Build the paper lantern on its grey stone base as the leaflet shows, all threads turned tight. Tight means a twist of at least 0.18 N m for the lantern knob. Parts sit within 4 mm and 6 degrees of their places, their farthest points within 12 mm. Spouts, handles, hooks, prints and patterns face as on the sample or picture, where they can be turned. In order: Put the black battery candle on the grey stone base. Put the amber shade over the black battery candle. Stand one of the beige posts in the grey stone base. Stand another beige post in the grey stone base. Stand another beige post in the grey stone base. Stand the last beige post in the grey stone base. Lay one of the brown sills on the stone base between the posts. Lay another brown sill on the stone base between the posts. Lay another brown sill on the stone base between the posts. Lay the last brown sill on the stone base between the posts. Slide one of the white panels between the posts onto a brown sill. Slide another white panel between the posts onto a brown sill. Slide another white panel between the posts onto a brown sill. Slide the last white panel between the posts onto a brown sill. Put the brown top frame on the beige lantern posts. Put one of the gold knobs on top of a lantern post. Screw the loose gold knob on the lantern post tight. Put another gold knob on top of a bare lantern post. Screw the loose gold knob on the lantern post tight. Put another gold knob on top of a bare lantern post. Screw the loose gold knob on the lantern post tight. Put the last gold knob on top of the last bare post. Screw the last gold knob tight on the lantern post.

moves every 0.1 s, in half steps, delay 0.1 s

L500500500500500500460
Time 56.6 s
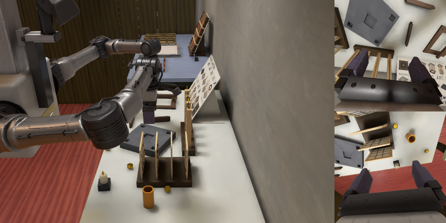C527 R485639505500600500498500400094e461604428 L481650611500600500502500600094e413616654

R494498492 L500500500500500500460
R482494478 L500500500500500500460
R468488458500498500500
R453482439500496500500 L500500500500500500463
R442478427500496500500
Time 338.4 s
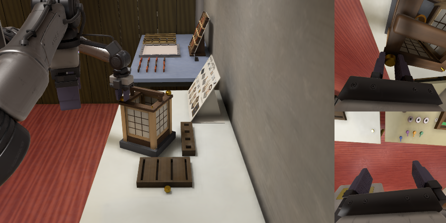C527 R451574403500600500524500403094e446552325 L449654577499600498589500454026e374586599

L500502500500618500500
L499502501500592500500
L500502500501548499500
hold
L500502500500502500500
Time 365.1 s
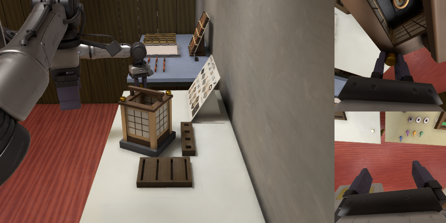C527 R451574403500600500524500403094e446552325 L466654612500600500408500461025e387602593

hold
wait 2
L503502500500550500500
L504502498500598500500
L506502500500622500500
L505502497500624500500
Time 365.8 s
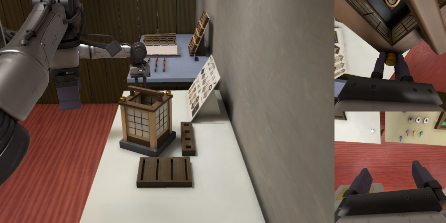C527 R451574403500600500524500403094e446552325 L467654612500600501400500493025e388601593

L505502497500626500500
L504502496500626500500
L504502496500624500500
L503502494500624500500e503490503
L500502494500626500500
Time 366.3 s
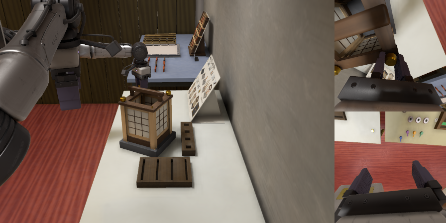C527 R451574403500600500524500403094e446552325 L468654611501600500450500586025e389600593

L500502494500626500500
L497502495500626500500
L497502495500626500500
L496502496500626500500
L496502496500624500500
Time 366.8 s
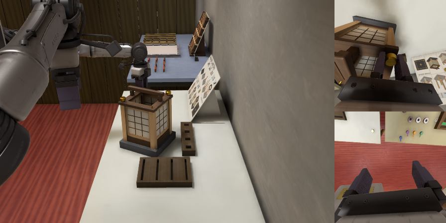C527 R451574403500600500524500403094e446552325 L468654610501600500556500583025e388599594

L494502497500624500500
L494502500500626500500e496488504
L494502500500626500500
L494502500500624500500
L495502503500624500500
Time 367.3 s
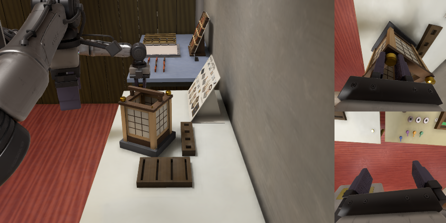C527 R451574403500600500524500403094e446552325 L467654609500600499599500487025e387597595

L496502504500618500500
L497502503500576500500
L500502500500530500500
hold
hold
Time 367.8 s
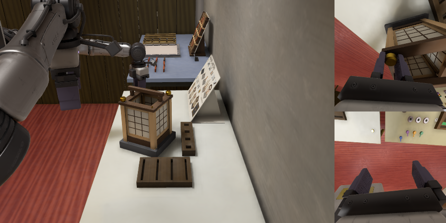C527 R451574403500600500524500403094e446552325 L466654610500600500561500421025e387596595

L500502500500500500510
hold
hold
hold
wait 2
L501498499500492500500
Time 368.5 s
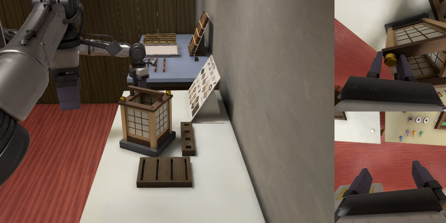C527 R451574403500600500524500403094e446552325 L466655610499600500561500421035e387596595

L503498500500454500500
L501498501500412500500
L503498503500388500500
L503498503500384500500e503498500
L504498501500386500500
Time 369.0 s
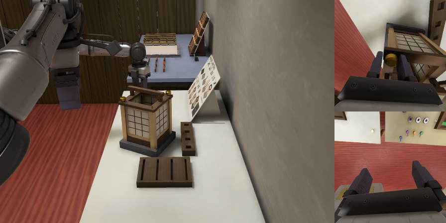C527 R451574403500600500524500403094e446552325 L466654610500600499592500461035e387597595

L503496503500386500500
L501498501500384500500
L501498501500384500500
L501498501500384500500
L500500500500386500500
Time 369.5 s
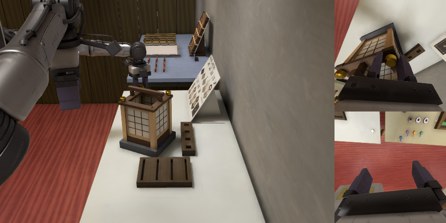C527 R451574403500600500524500403094e446552325 L467654610501600499581500559035e387597594

L500500500500386500500
L500500500500384500500e500500500
L500500500500384500500
L499500501500384500500
L500500500500384500500
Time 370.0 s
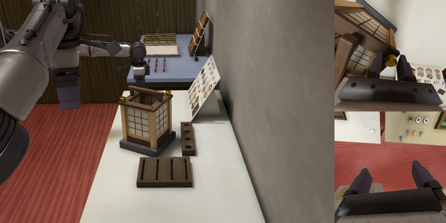C527 R451574403500600500524500403094e446552325 L467653610501600500492500600035e387598594

L500500500500384500500
L500500500500386500500
L500500500500386500500
L500500500500384500500e501504499
L500500500500384500500
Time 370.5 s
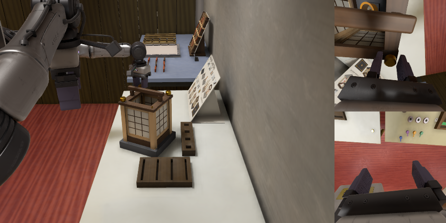C527 R451574403500600500524500403094e446552325 L467653611500600501411500545035e387600593

L500500500500386500500
L500500500500386500500
L500500500500384500500e501502499
L500500500500392500500
L500500500500430500500
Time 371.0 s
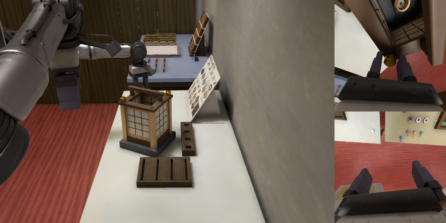C527 R451574403500600500524500403094e446552325 L467653611500600500416500447035e387602593

L500500500500472500500
hold
L500500500
L500500500500500500480
hold
hold
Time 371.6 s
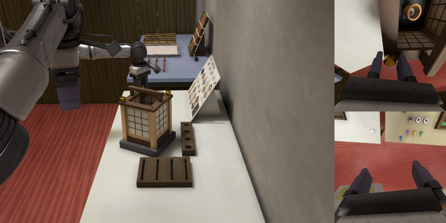C527 R451574403500600500524500403094e446552325 L467653611499600500436500423035e388602593

hold
hold
hold
L500500500500508500500
L500500500500550500500
